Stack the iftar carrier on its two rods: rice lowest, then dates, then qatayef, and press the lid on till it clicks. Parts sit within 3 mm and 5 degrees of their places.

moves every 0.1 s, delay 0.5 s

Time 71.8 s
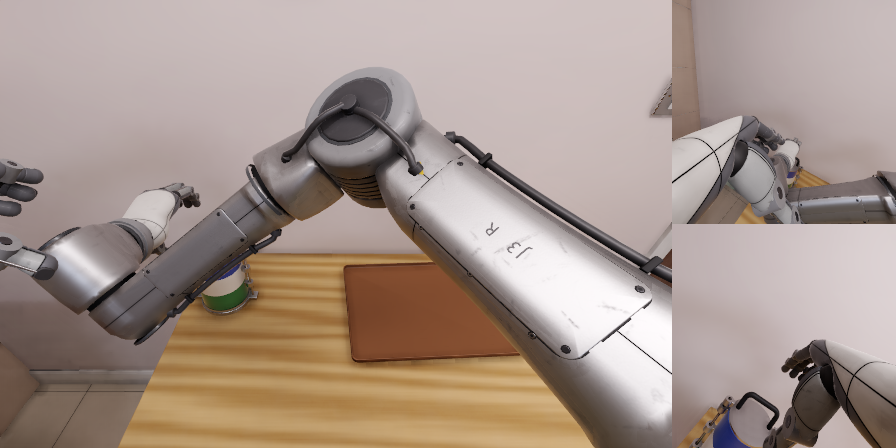C536 R428588365501580560502440580089t510498634i525604636m506604635r489604632e510528322 L441534302553567552567504426103t509510633i525388635m507387635r489387631e352519228

hold
hold
hold
hold
hold
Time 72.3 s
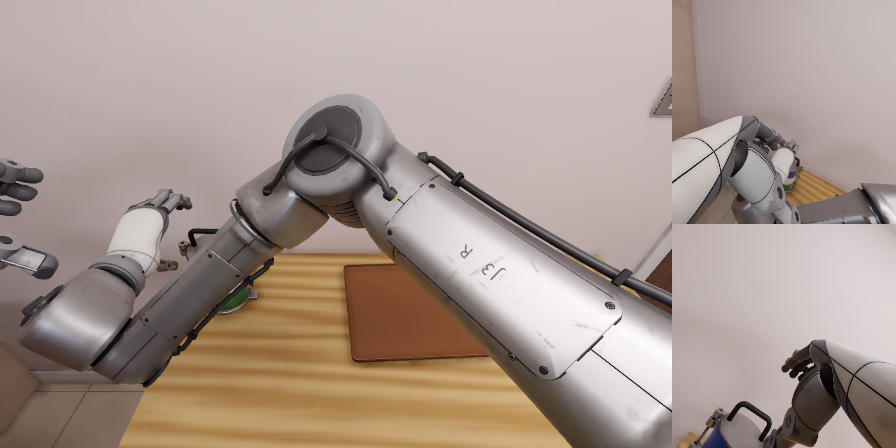C536 R428587361502567574502426567089t510498634i525604636m506604635r489604632e505533320 L441534302553567552567504426103t509510633i525388635m507387635r489387631e353519228

hold
hold
hold
hold
hold
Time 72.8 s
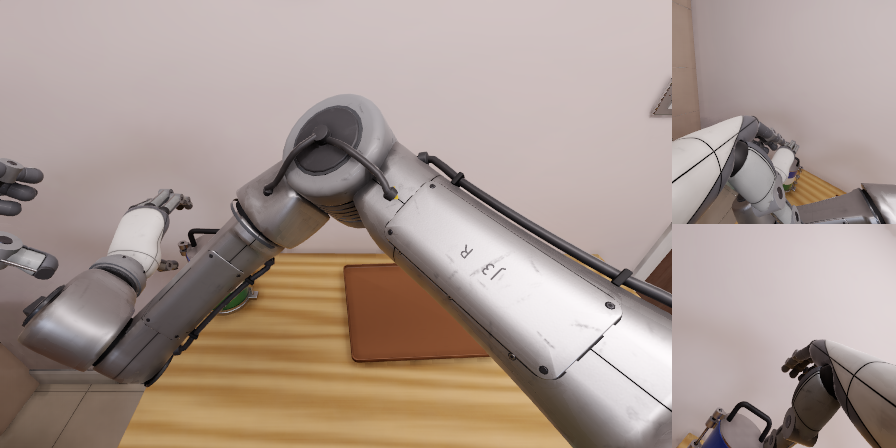C536 R428587361502567574502426567089t510498634i525604636m506604635r489604632e505533320 L441534302553567552567504426103t509510633i525388635m507387635r489387631e353519228

hold
hold
hold
hold
hold
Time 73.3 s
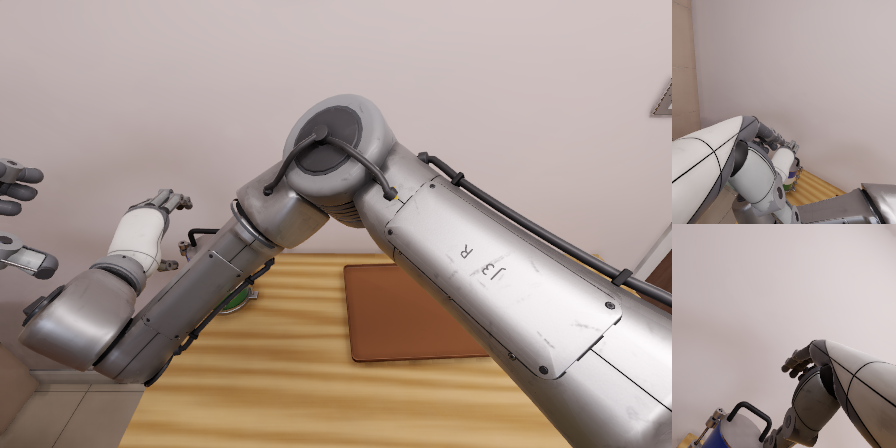C536 R428587361502567574502426567089t510498634i525604636m506604635r489604632e505533320 L441534302553567552567504426103t509510633i525388635m507387635r489387631e353519228

done
